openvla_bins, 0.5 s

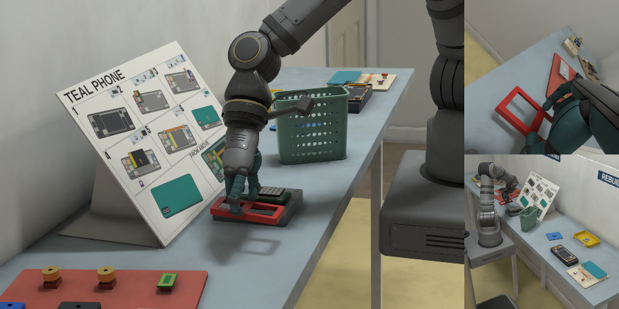R 18 76 940, 7 94 33, -37 34 -87, 23, tips 14 14 91, 14 63 92, 5 37 54. Base. Camera 440, -7 -94 -34

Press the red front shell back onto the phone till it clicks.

140 105 192 128 126 128 26 128 128 128 128 128 128 128 128 128 128 128 128
